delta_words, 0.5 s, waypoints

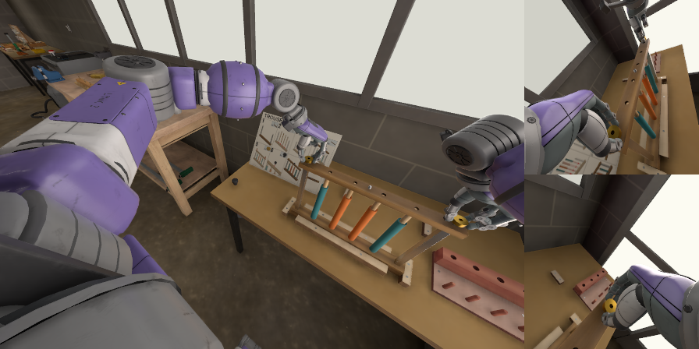R 458 355 218, 0 100 0, 95 0 -33, 23, tips 15 28 124, 24 65 125, 6 67 125, -10 43 56. L 152 355 443, -1 100 1, -99 0 -11, 21, tips 17 -27 124, 24 -62 125, 6 -64 125, -10 -41 62. Base. Head 37 44. Camera 666, 0 70 72, 100 0 0

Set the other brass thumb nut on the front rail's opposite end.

R left 1 up 1 cw 3 open 9t500494499i500504499m500503499r500499501 L left 1 away 2 cw 2 open 8t500504500i499496500m500496500r500501500 B500500500
